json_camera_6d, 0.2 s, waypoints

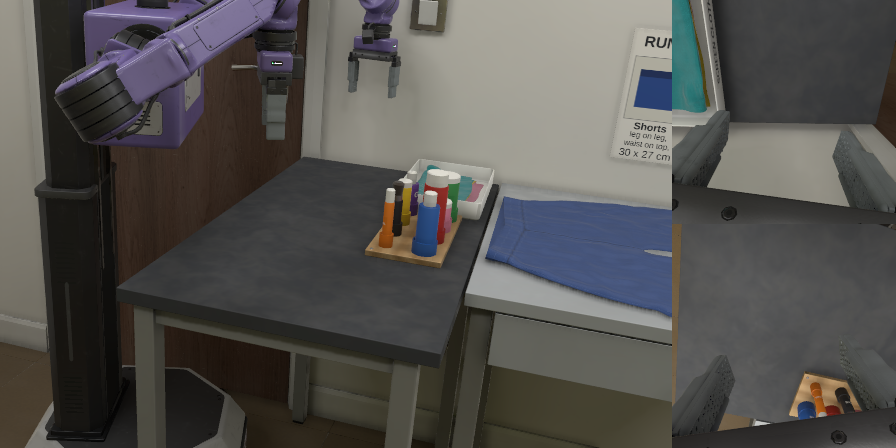R -104 -164 1230, -5 94 35, -16 -35 92, 93. L 87 -321 1785, -6 94 34, -89 -20 40, 92. Base. Camera 517, 7 -94 -34
{"right": {"position": [-0.104, -0.164, 1.230], "rotation": [-0.986, 0.006, -0.165, -0.157, -0.352, 0.923], "gripper": 0.093}, "left": {"position": [0.087, -0.321, 1.785], "rotation": [-0.447, 0.278, -0.850, -0.892, -0.204, 0.403], "gripper": 0.092}, "base": [0.000, 0.000, 0.000]}

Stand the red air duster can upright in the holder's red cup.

{"right": {"position": [-0.116, -0.163, 1.225], "rotation": [-0.988, -0.007, -0.152, -0.141, -0.348, 0.927], "gripper": 0.093}, "left": {"position": [0.087, -0.321, 1.785], "rotation": [-0.447, 0.278, -0.850, -0.892, -0.208, 0.401], "gripper": 0.092}, "base": [0.000, 0.000, 0.000]}
